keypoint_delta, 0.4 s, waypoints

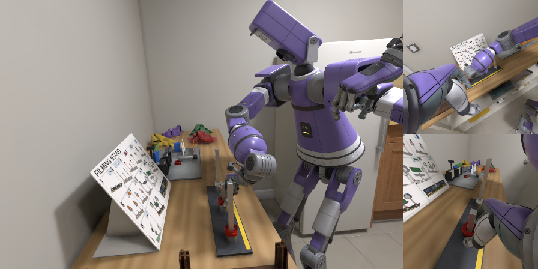R 51 427 700, -44 90 -3, -6 0 100, 24, tips 13 20 124, 15 74 125, 6 44 66, -10 41 59. L 381 120 568, 1 97 25, 100 0 -6, 29, tips 15 -16 124, 15 -78 125, 7 -43 74, -10 -40 66. Base. Camera 1283, -2 25 97, 100 6 0

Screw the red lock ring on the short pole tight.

R479499540574500437504500410t501497500i500502500m500500504r500500503 L500500500t499501500i500500500m500500500r500500499 B500500500
